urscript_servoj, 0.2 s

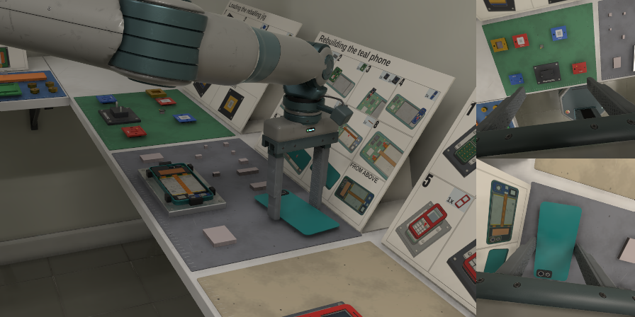R joints 83 40 -97 73 -92 77 -65, 711 -338 840, 0 0 -100, -99 -15 0, 81. L joints 99 48 -86 111 -80 98 -115, 555 247 1073, 0 0 -100, 0 -100 0, 128. Torso joints 713. Base. Camera 229 -1166 1314, 38 85 -38, 92 -39 4
servoj([1.4405, 0.7020, -1.6964, 1.2785, -1.6129, 1.3373, -1.1318]) # right
rq_move(95) # right
servoj([1.7321, 0.8306, -1.4950, 1.9446, -1.3988, 1.7106, -2.0111]) # left
rq_move(0) # left
set_torso([0.713])
set_base([0.000, 0.000, 0.0000])

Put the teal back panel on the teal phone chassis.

servoj([1.4400, 0.7008, -1.6961, 1.2758, -1.6115, 1.3382, -1.1339]) # right
rq_move(110) # right
set_base([0.000, 0.000, 0.0004])
